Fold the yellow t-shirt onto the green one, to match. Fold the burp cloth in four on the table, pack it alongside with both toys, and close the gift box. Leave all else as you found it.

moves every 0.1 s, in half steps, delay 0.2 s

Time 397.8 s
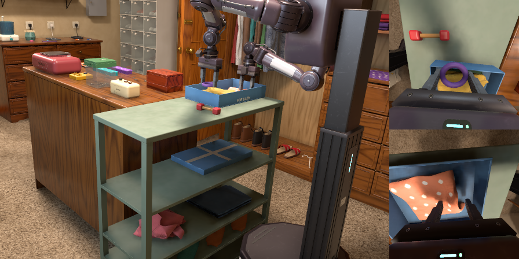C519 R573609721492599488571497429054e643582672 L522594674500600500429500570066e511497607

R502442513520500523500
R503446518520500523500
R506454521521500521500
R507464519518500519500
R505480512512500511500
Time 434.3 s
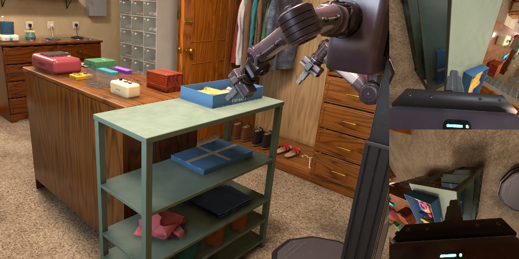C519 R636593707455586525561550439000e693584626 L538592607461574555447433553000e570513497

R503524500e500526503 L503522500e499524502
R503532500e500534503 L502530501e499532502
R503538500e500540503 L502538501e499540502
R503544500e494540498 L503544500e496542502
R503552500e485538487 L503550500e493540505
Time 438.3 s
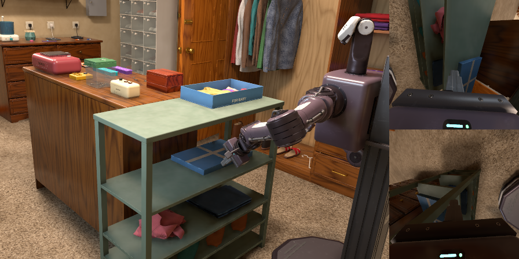C519 R636664707455586525561550439000e693655626 L539664607461574555447433553000e570584497

R457510455507506495500 L495518503
R451510449507506495500 L495518503
R451512449507504492500 L493518505
R451514452505504497500 L493518505
R450518457506504500500 L493518505
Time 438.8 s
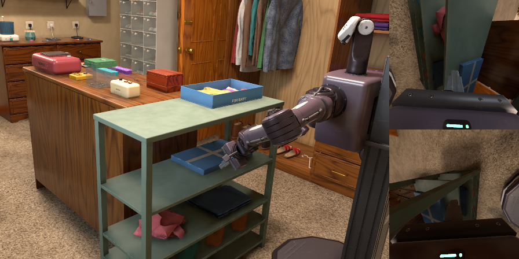C519 R625667696461586532561550439000e712654639 L537668607461574555447433553000e567584499

R444518454505502504500 L493518502
R445518457505500507500 L493518502
R443518456505498507500 L495518503
R442520457505498507500 L495518503
R442520463506500508500 L495518503
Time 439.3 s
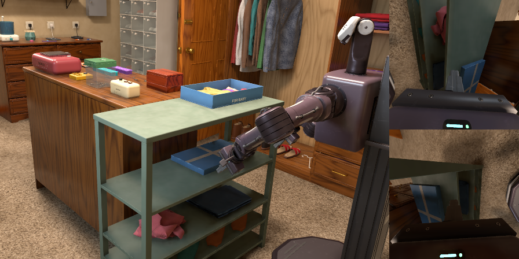C519 R611672684462584538559554440000e713646670 L535673609461574555447433553000e562584503

R441518467506500508500e429500518 L495518503
R439516476503498508500e443522477 L495518503
R437516485502496507500e465536446 L493518502
R433514500502496507500e478540428 L493516502
R430514510501496508500e479536423 L495516503
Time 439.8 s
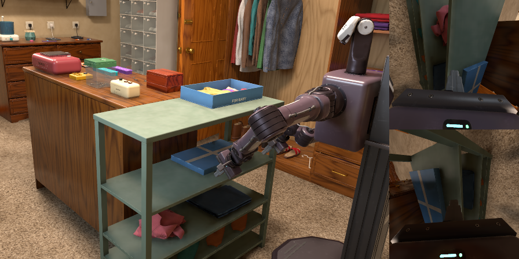C519 R594678675457580543556561443000e696645678 L532679610461574555447433553000e558584507

R432516515501494508500e477528429 L497514503
R432516517501494508500 L499508502
R432514517502496510500
R433514516502496510500
R448510513501496508500
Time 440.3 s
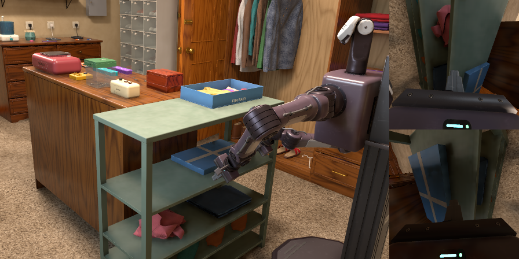C519 R575683678450576541554565446000e688653660 L531683610461574555447433553000e555585510

R468504509
R486500504500498503500
R497498503
hold
hold
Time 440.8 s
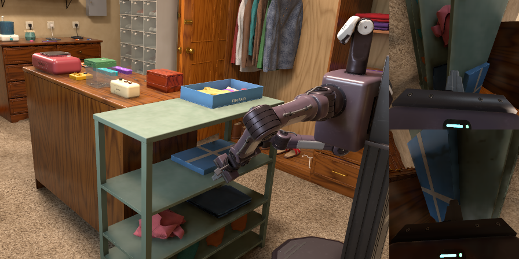C519 R562686680445573541552568448000e681653655 L531683610461574555447433553000e555585510

R492500506
R481500513
R471498518
R466498524
R462498525
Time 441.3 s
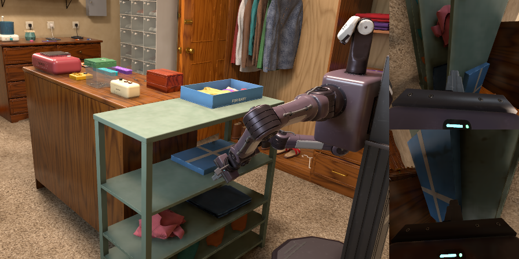C519 R560686682445573540552568448000e679653655 L531683610461574555447433553000e555585510

R462498525
R462498525
R464498527
R464500527
R464502527
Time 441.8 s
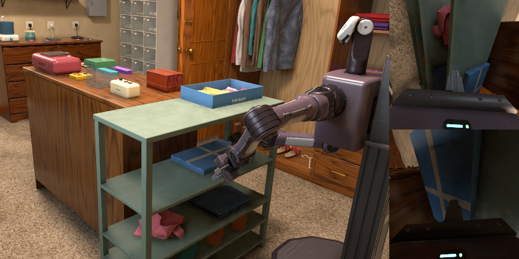C519 R549686689445573541552568448000e668650655 L531683610461574555447433553000e555585510

R466506526
R469508523
R480508517
R492508509
hold
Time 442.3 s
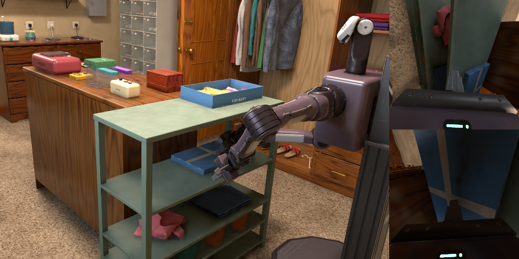C519 R539688696445573540552568448000e658645656 L531683610461574555447433553000e555585510

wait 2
R503500500
R503502500
R503504500
hold
R505504497
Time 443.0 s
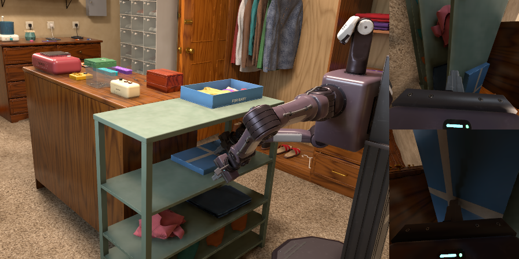C519 R538689697444572541552568449000e656644656 L531683610461574555447433553000e555585510

R508504491
R512504486
R514504483
R517504480
R518504476
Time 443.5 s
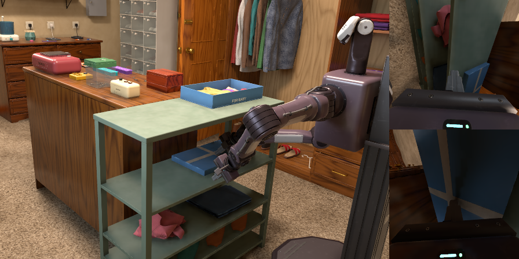C519 R539689696444572541551569449000e658645656 L531683610461574555447433553000e555585510

R520504475
R520504475
R521504473
R522504472
R523504470
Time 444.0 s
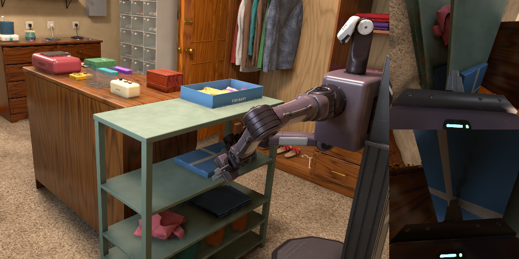C519 R543689689444572541551569449000e662648655 L531683610461574555447433553000e555585510

R525504469
R526504467
R525502469
R526504467
R526504467
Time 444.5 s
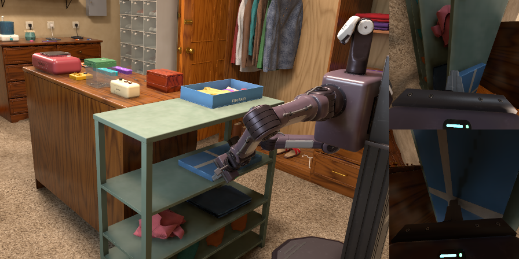C519 R548689681444572541551569449000e668650654 L531683610461574555447433553000e555585510

R525504469
R523504467
R523504467
R525502469
R523504470
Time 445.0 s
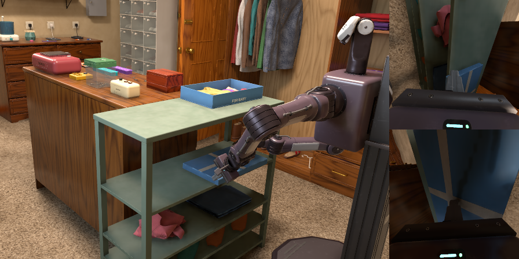C519 R554689673444572541551569449000e672652654 L531683610461574555447433553000e555585510

R522504472
R521504473
R520504475
R518504476
R517504478
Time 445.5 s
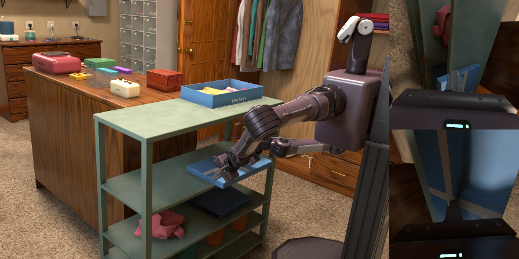C519 R559689665444572541551569449000e676652654 L531683610461574555447433553000e555585510

R516504482
R514504483
R512504486
hold
hold
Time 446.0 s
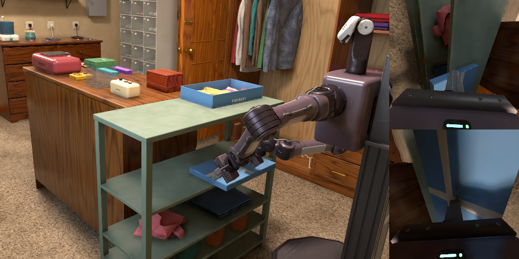C519 R562689660444572541551569449000e677653655 L531683610461574555447433553000e555585510

hold
R507492501497500497500 L499500504
R509480505 L498502509
R514474515497500497500 L495502512498500499500
R521474524497500497500 L493502515
R529484533497500497500 L491502516498500499500
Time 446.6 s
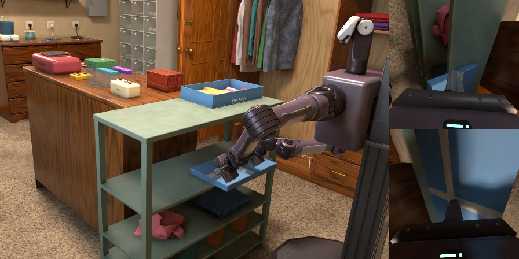C519 R563688660445573540552568448000e677652656 L530683611461574555447433553000e554585511

R534494537 L493502515497500497500e491508516
R534498540498500499500 L490502515497502497500
R534498540 L493504515
R534500540496500499500 L491502516500500497500
R535500539 L493504515
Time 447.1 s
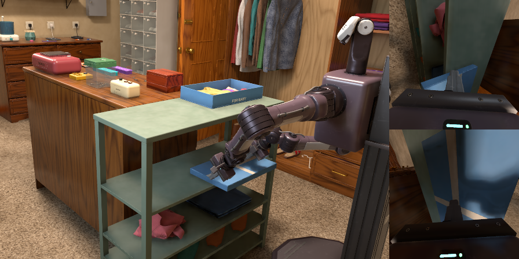C519 R571684669447575538554565446000e686653658 L527685615463576553446436554000e551586516

R535498539498498499500 L491502516500500497500
R534498540498498499500 L491504516
R534498540 L493504515498502499500
R534498540497500500500e520504462 L493504515497502497500
R534498540497500500500e515504455 L493502515
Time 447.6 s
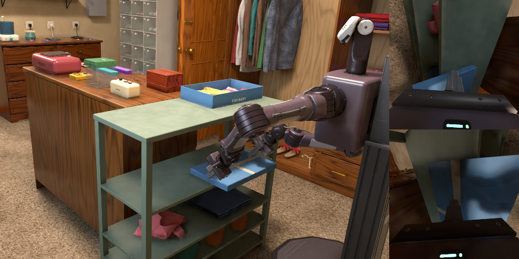C519 R580684681447577536555563445000e697655653 L525686620465577553445437555000e548587520

R535500539498500499500 L494504513498500499500
R534498540498500499500 L494506513500500497500
R534498540496500499500 L495508512
R534498540 L499512510498500499500
R534502537498500499500 L499514507
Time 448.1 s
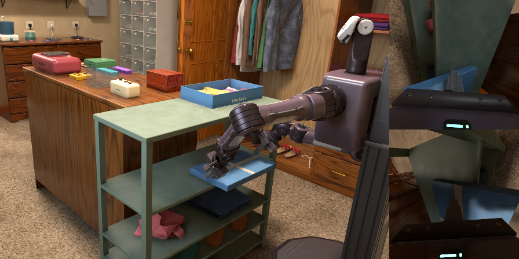C519 R589684692448578534556561444000e702655643 L522688624467579552444439556000e546588525

R529514533 L499514507
R523528525 L502516507
R512538513e495500485 L503516505
R505544504e498500493 L503516505
R501538498e502500501 L500512503
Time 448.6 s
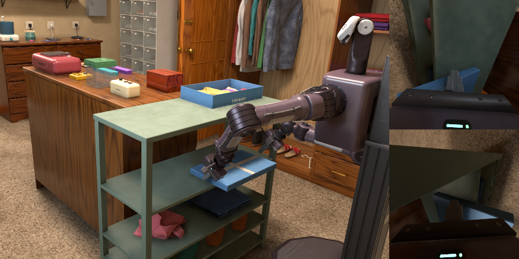C519 R597687701449580532557560443000e700656634 L521692626468579552443440556000e544590530

R501524498e502500504 L500506503
R501510498e499500504
hold
L503498500
hold
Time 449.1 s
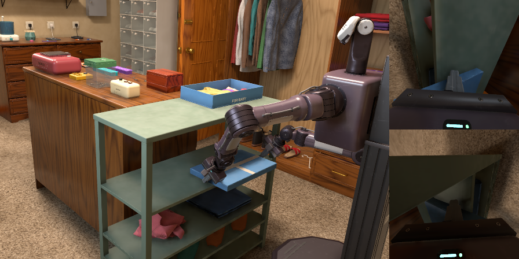C519 R597696701449580532557560443000e701655633 L521695627468579552443440556000e543591532

hold
hold
R502498501
R499498502
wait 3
R503498497 L503498500
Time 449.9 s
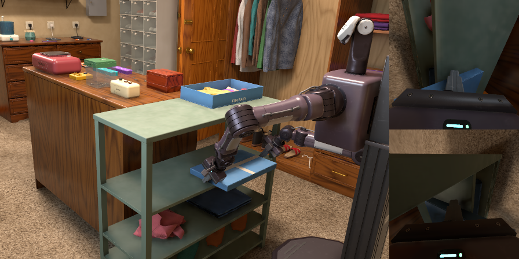C519 R597695702449580532557560443000e700656633 L522695627468579552443440556000e543591532

R500498494 L506498502
R498500493 L509498505
R497500495 L508498507
R497498495 L508498507
R495498493 L508498507
R495498493 L508498507
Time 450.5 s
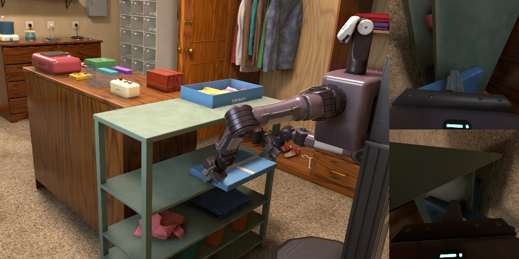C519 R596696700449580532557560443000e701656634 L523695628468579552443440556000e543591533

R493498496500498500500 L509498508
R493498496 L510498506
hold
R497498492
hold
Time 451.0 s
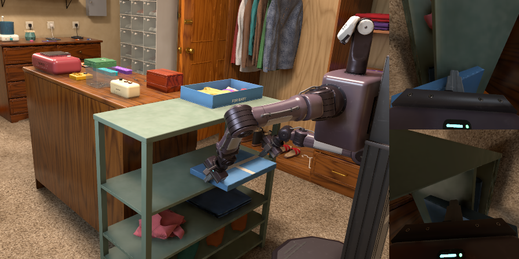C519 R595695700449580533557560443000e700656635 L523695629467579551443440556000e543592534

R495498493
L509498508
hold
hold
hold
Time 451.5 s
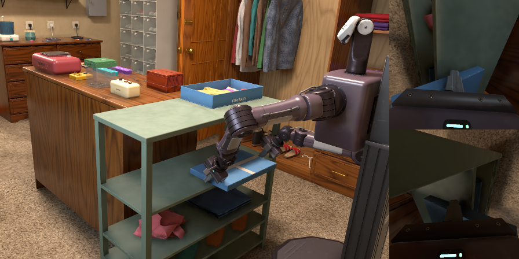C519 R595695700450580533557559443000e701656635 L523696629467579551443440556000e543592534

R495496493 L509494505
R495494493 L510492506
R495490493 L509490508
R497486492 L510486506
R498484490 L512482505
R499482489 L513480503
R501480487 L514480502
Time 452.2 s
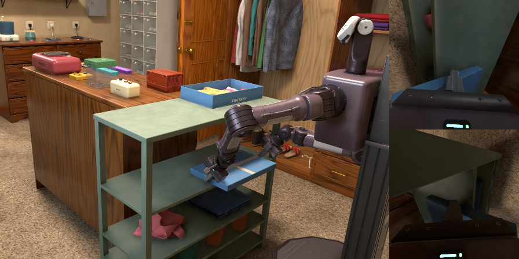C519 R595694700450580533557559443000e701656635 L523694629467579551443440556000e543591533

R502482486 L516480500
R503486487 L517482499
R505490486 L515488498
R505492488 L513492501
L510494504
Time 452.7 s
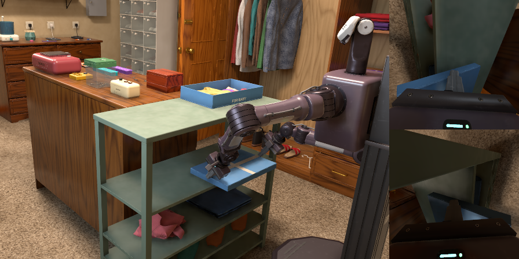C519 R596690698449580533557560443000e702655635 L525690628467579551443440556000e544590529

hold
hold
R497502495 L506498505
R497504495 L506502505
R497506495 L506504505
R497506495 L507504504
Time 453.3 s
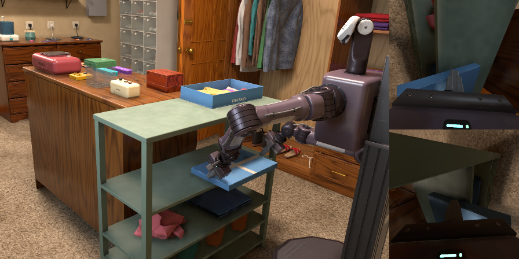C519 R597689697449580533557559443000e703655634 L526689627467579551443440556000e545589529

R500504497 L506502502
R501504498 L504500501
R503506503 L500504500
R503510505 L496506499
R500514506 L494514500
